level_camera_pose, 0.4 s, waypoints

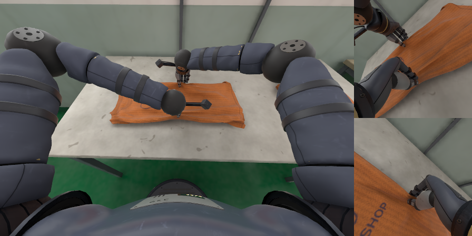R 14 445 554, 1 100 -1, 3 1 100, 2, tips 14 35 125, 22 50 126, 4 52 126, -13 48 122, -28 49 109. L 8 442 336, 0 100 2, -3 2 -100, 0, tips 14 -37 126, 21 -50 125, 4 -51 125, -13 -47 122, -28 -49 110. Base. Head 0 55. Camera 494, 0 82 57, 100 0 0
R504611389501600499503501600002t500500500i500500500m500500500r500500500l500500500 L502611334500600502497502400000t500500500i500500500m500500500r500500500l500500500 B500500500 E500500

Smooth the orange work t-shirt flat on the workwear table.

R503606389501600499503501600000t502522492i498488496m501494497r500499499 L502606333500600502497502400000t502475491i499510496m500505498l500499500 E499500
